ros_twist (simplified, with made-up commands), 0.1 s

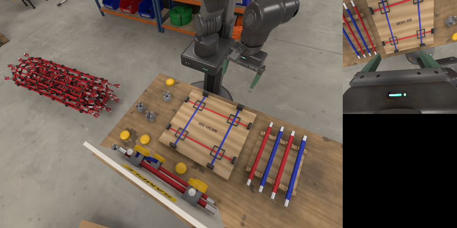R 410 304 317, 8 -2 -100, -14 -99 1, 110. Base. Camera 887 381 817, -37 -37 -85, -54 83 -12

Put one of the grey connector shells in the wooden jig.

twist: {linear: {x: 0.219, y: -0.221, z: -0.065}, angular: {x: -0.09, y: -0.34, z: -0.50}}
gripper: {position: 0.110}
cmd_vel: {linear: {x: 0.000, y: 0.000}, angular: {z: 0.00}}
